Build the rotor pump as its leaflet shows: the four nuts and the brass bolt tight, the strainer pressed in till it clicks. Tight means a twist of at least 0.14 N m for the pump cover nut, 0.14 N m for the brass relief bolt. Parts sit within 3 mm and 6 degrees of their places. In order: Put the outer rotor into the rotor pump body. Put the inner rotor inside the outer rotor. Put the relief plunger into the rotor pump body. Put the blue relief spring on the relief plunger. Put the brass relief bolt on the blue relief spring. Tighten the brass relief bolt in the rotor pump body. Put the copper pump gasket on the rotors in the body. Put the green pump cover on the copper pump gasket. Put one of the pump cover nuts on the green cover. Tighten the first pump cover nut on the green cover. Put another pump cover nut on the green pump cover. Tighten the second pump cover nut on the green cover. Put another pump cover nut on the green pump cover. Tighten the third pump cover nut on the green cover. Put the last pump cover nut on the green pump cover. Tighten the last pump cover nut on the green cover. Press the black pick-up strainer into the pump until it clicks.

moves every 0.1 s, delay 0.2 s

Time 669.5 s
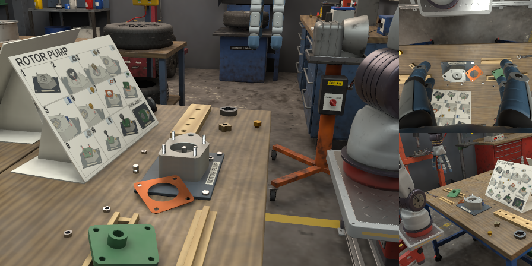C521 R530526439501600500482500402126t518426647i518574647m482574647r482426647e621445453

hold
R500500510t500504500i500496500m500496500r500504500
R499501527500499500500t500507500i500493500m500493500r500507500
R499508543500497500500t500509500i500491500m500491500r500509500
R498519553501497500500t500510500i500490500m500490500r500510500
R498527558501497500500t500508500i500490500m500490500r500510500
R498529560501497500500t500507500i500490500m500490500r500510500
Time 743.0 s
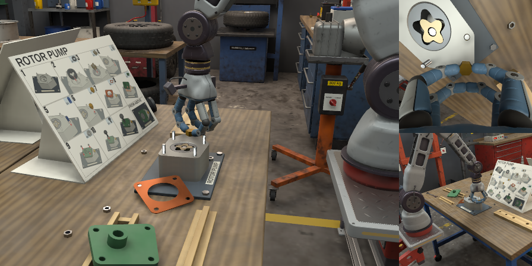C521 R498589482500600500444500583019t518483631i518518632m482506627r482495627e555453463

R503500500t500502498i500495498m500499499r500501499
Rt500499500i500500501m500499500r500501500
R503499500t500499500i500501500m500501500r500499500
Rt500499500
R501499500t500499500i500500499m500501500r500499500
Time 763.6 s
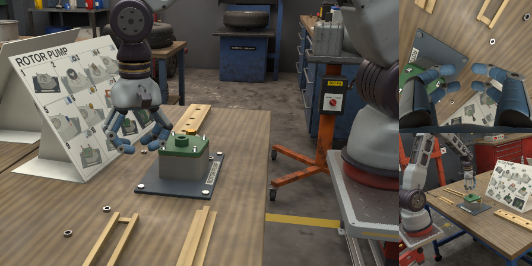C521 R468583436500600500410500457022t518479631i518518631m482518631r482483630e540460443

R485512484500488500500t500503498i500492497m500492497r500507497
R485511485500487501500t501500500i500499500m500499500r500501500
R485512485500487501500t500501501i500502501m500503501r500497501
R486512485500488500500t500500501i500504501
R485513484500488500500
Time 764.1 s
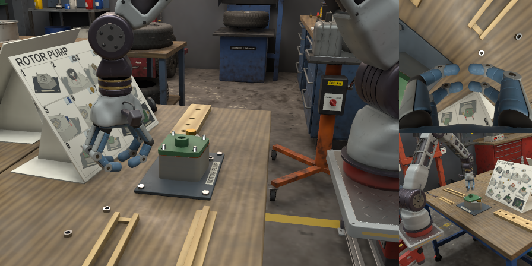C521 R460589428500600500421500438015t519483630i518514630m482513630r482486629e532466439

R486513485500488500500
R489520488500491501500
R493526492500494500500
R497519496
R499508499
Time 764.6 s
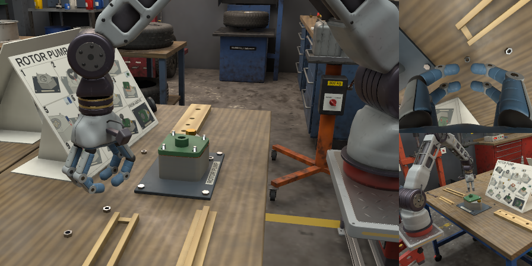C521 R454598421500600500434500425018t518483631i518517630m482517631r482483630e524474435

R500500500500500501500
hold
hold
R499504499500486500500
R498509498500473500500
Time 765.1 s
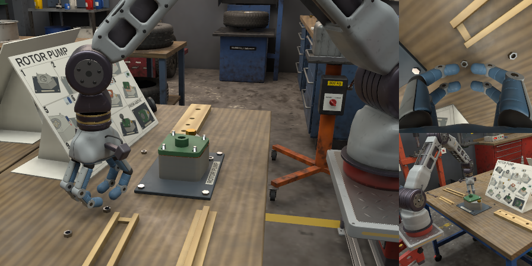C521 R453601421500600500436500424018t518483631i518517630m482517631r482483630e523475434

R498515498500476500500
R499515498500487500500t500503500i500499500m500498500r500501500
R500511499t500506500i500495500m500495500r500505500
Rm500495500
R500502500500500500500i500495500m500495500r500505500
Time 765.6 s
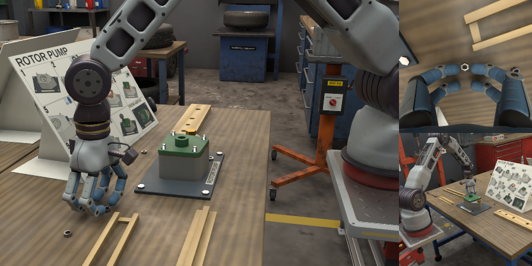C521 R453607420500600500461500408015t518485630i518516630m482516631r482483630e520478433

Rt500498500i500501500m500495500r500505500
Ri500501500m500495500r500505500
Rm500495500r500505500
R500501501m500495500r500505500
Rt500502500i500497499m500498499r500502499
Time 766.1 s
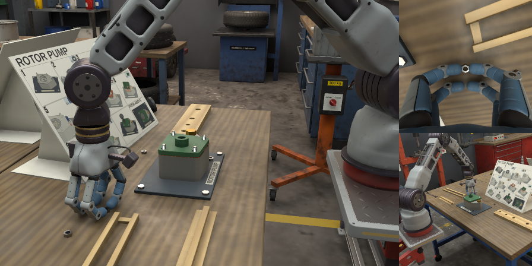C521 R452607420500600500461500408012t518486630i518514630m482507630r482492630e520479433

Rt500508497i500489495m500490494r500509494
Rt500512493i500482489m500484488r500516488
R500501500t500512492i500481488m500482486r500518487
Rt500513493m500482487
R500500500
R500497500
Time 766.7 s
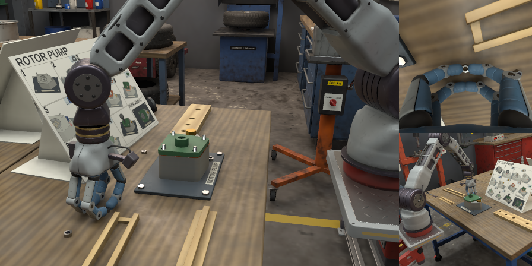C521 R452607420500600500461500408008t518489630i518513630m482505629r482494629e520479434

R501492501i500480488
R505483510500496500500
R510476521500491500500
R515475532500487500500
R519478537500485500500
R520480540500484500500
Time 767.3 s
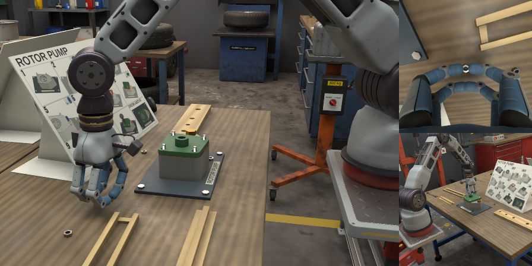C521 R455599425500600500468500405007t518489630i518513630m482505629r482494629e526472438

R520481540501483500500
R521481540501483499500
R521481540501483499500
R521480540501484500500
R520481540501484500500
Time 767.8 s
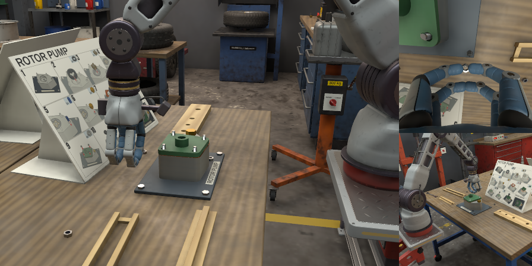C521 R466588448500600499500499400007t518489630i518513630m482505629r482494629e537462449

R521480540500483500500
R520484539500484499500
R517495531501487499500
R511509522501491499500
R506510511501495500500
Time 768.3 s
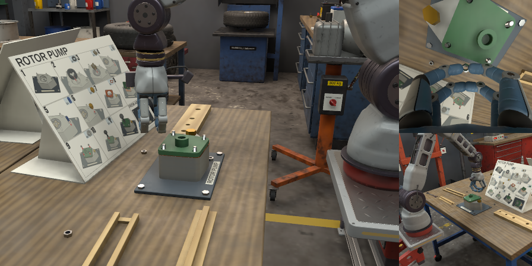C521 R476580467500600499527499404007t518489630i518513630m482505629r482494629e548456457

hold
hold
hold
R502500502
R505501503
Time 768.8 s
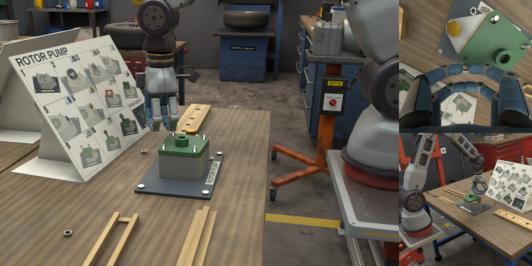C521 R478583470500600500531500405007t518489630i518513630m482505629r482494629e547456458

R507501503
R507502502
R504504502
R501506501
R500507500
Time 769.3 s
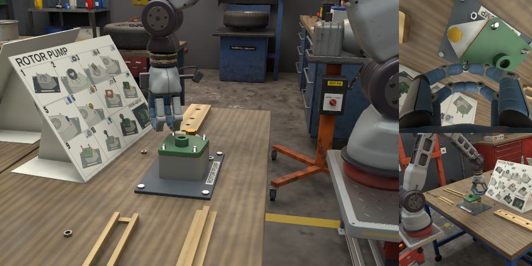C521 R481584471500600500531500405007t518489630i518513630m482505629r482494629e548455458

R500507500500504500500
R500505503499524500500
R500502507499547500500
R501501508499561500500
R503501508500564500500
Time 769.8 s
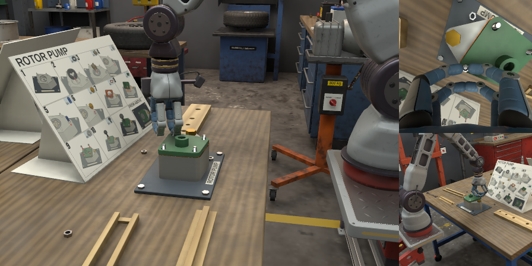C521 R481586472500600500500500400007t518489630i518512630m482505629r482494629e547456460

R505501507500564500500
R507501506499564500500
R508501504499564500500
R509501502500564500500
R509501499500563500500
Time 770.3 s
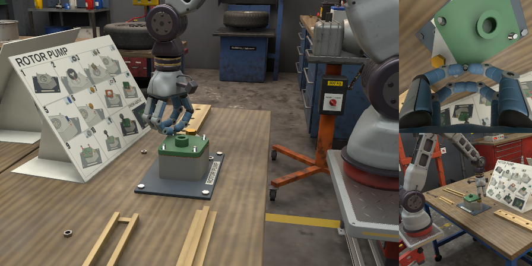C521 R483586476500600500416500446007t518489630i518512631m482505629r482494629e548456461

R509501497500564501500
R508501495499564501500
R507501493499564500500
R506501492499563500500
R504500491500559500500
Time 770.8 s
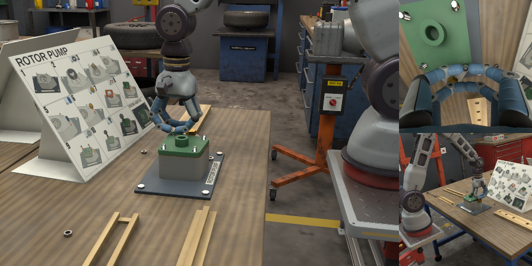C521 R488586476500600500420500560007t518489630i518512631m482505629r482494629e551454461

R502498493500539500500
R500497496500517500500
R499497498i500479485
hold
hold
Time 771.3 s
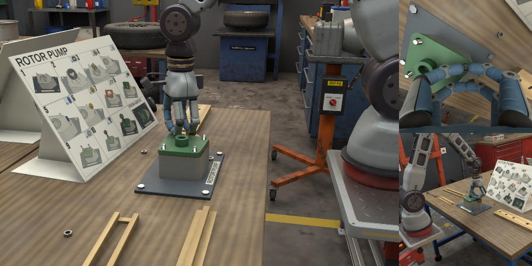C521 R489586474500600500466500594007t518490631i518513632m482505629r482494629e552453459

R499499499500499500500t500509494i500483489m500486491r500514492
R499501501500495500500t500503498i500494497m500495498r500505498
R498501503500475500500t500499500i500500501m500499500r500501500
R496501506501453500500i500501500m500500499r500499500
R493501507501440500500t500499500i500501500m500500499
R492501506501436500500t500499500i500501500m500501499r500499499
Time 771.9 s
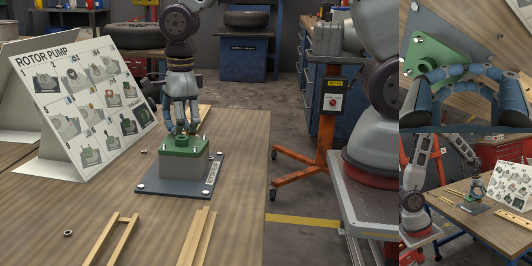C521 R489586474500600500446500584008t518489630i518513632m482506630r482493630e552454460

R491500504500436500500t500497500i500503500m500503499r500498499
R491500502500437500500t500495500i500504500m500507500r500494500
R490500500501437500500i500503499m500507501r500494501
R491500498501437500500t500498500i500500499r500495501
R491500496501437500500t500501500i500498499
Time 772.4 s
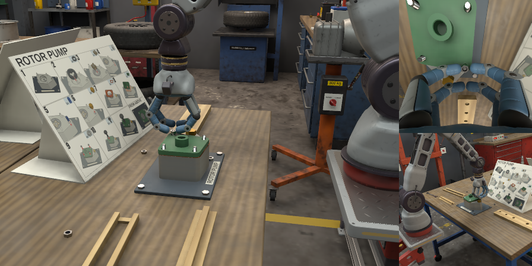C521 R484586476500600500402499479018t518483631i518517632m482512630r482488629e549455461

R493500494501437500500t500502500
R494500492501437500500r500499501
R496500491501437499500i500499500
R498501490501437499500
R500501491500441500500t500502500i500498500m500499501r500502500
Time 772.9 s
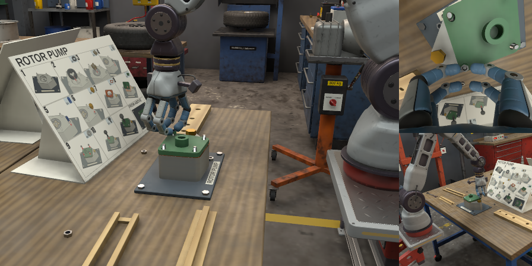C521 R481586474500600500465500406015t518485631i518516631m482514630r482485630e547456460

R500502494500461500500t500501500i500495500m500496501r500505500
R500502498500488500500i500499500m500499500r500501500
R500501503500522500500t500505497i500493496m500493496r500507496
R500500508499548500500t500511492i500485489m500485489r500515489
R501500510499561500500t500516489i500478484m500479484r500521484
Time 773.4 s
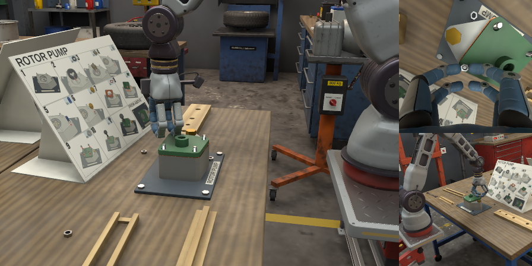C521 R480587471500600500520500402011t518486631i518513630m482511630r482489630e546457459

R503500509500563500500i500480486m500485490r500515490
R505500508500563500500t501516490i500479486m500485491
R507500507500563500500t501515491i500480488m500486492r500514493
R509500505499563500500t501513492i500482489m500488493r500512493
R510500502499563500500t500512493i500484491m500490494r500510494
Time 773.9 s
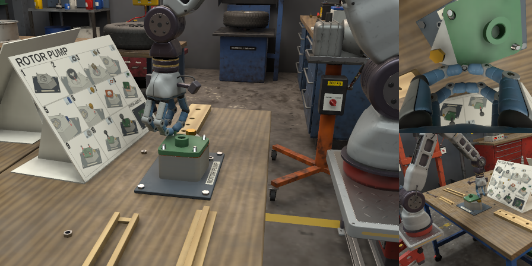C521 R481587476500600500430500429008t518488630i518512629m482506627r482494626e547456461

R511500500500563500500t500510494i500486493m500492495r500508496
R510500497500563500500t500509495i500488494m500494497r500506497
R509500495500563500500t500507496i500490495m500496498r500504498
R508500494499563500500t500506496i500491496m500497498r500503499
R507500492499563500500i500493497m500498499r500502500
